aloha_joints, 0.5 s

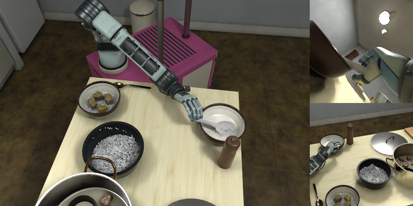R joints -51 35 49 103 13 -50 -49, 323 734 86, 27 83 -49, -10 53 84, 36, tips 13 14 104, 18 64 105, 3 61 106, -10 61 102, -24 62 93. Camera 777 1105 913, -36 -50 -79, -80 60 -2
[-0.889, 0.605, 0.863, 1.797, 0.218, -0.875, -0.848, 0.45, 0.013, 0.014, 0.104, 0.018, 0.064, 0.105, 0.003, 0.061, 0.106, -0.010, 0.061, 0.102, -0.024, 0.062, 0.093]

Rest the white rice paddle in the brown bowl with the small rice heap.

[-0.864, 0.539, 0.880, 1.866, 0.242, -0.887, -0.824, 0.55, 0.013, 0.011, 0.105, 0.018, 0.068, 0.105, 0.003, 0.067, 0.105, -0.010, 0.068, 0.102, -0.023, 0.070, 0.092]
